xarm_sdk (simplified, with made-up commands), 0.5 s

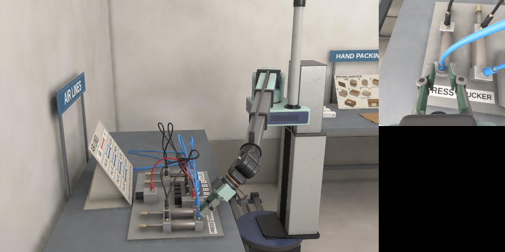R 518 950 897, 71 11 -69, 15 -99 0, 26. Base. Camera 632 2211 1591, -5 -96 -28, -100 6 -1
arm.set_servo_cartesian([517.5, 950.1, 897.3, -179.7, -46.0, 8.3])
arm.set_gripper_position(228)
base.move(0.0, 0.0, 0.0)

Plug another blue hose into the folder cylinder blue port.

arm.set_servo_cartesian([491.7, 933.6, 920.8, -180.0, -44.9, 7.7])
arm.set_gripper_position(227)
base.move(0.0, -0.1, 0.0)
